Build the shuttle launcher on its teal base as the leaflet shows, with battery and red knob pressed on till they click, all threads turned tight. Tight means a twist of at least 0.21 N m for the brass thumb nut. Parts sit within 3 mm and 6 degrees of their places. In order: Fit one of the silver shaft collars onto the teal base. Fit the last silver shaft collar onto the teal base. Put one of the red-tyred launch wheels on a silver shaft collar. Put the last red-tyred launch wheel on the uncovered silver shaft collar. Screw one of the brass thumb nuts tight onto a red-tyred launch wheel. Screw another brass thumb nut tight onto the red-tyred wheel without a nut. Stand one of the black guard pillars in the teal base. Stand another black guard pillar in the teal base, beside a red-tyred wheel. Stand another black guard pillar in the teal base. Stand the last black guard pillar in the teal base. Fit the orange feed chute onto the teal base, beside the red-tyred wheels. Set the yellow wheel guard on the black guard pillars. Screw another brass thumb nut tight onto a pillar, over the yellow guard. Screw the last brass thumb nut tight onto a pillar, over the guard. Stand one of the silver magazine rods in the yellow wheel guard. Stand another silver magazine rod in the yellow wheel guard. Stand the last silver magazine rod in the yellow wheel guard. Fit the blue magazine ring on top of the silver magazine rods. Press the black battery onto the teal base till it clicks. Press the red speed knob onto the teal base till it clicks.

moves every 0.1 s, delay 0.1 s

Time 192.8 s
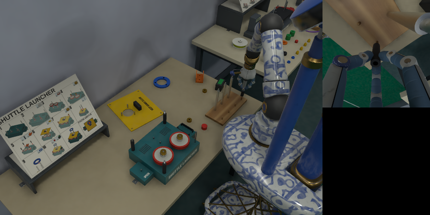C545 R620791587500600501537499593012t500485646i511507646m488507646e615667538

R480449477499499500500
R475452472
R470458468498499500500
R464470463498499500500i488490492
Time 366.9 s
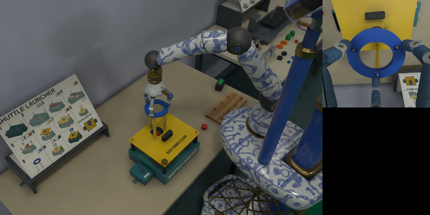C545 R496745499502600499403502474097t500443647i549528647m451528647e569652485

R503493504t500498500i501501500m499501500
R507487508500501500500t500497500i502501500m498501500
R516483518500503500500t500492500i507504500m493505500
R525482529500505500500t500492500i507504500m493505500
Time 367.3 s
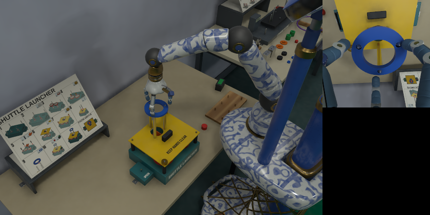C545 R497742500502600499403501475102t500441647i551529647m449528647e571651486

R533481538500506500500
R537483543500506499500
R538488545500506499500
R539493546501507499500
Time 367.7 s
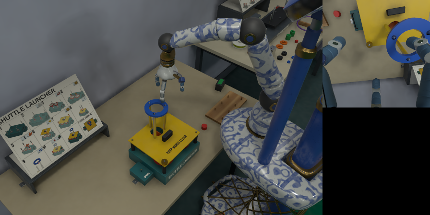C545 R511734516501600499401501483117t500433647i557533647m443533647e582645490

R540496547501507500500
R540498547500507500500
R540500547500507499500
R540500546501507499500
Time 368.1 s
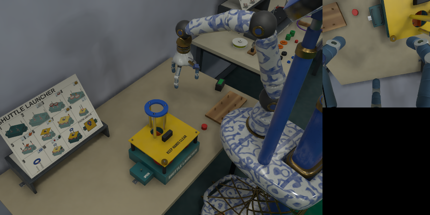C545 R529732537501600499400501494117t500433647i557533647m442533647e591641495

R540500546501507499500
R539500545501506500500
R535500542501506500500e499502509
R530499535500505499500
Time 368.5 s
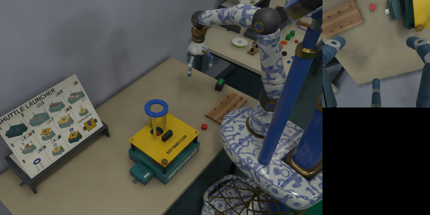C545 R546732557501600499400501504117t500433647i557533647m442533647e595641500

R523500527500504499500
R520501523501503500500
R520501524501503500500
R523504528501505500500
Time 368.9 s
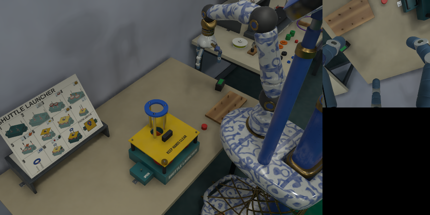C545 R558732571501600499401501510117t500433647i557533647m442533647e594642504

R529512534501506500500
R534520539501507500500
R533529538500507500500
R530538535501507500500
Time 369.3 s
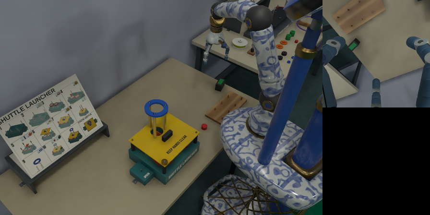C545 R571737585501600499402501519117t500433647i557533647m442533647e591646513

R526546530501507500500
R523550526501507500500
R521552524501507500500e491527534
R520553523501507500500
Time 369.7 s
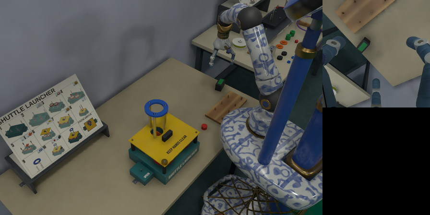C545 R583757599501600499404501529117t500433647i557533647m442533647e588655529

R519553523502507500500
R520553523502507500500
R519550522501507501500
R517548521501506501500
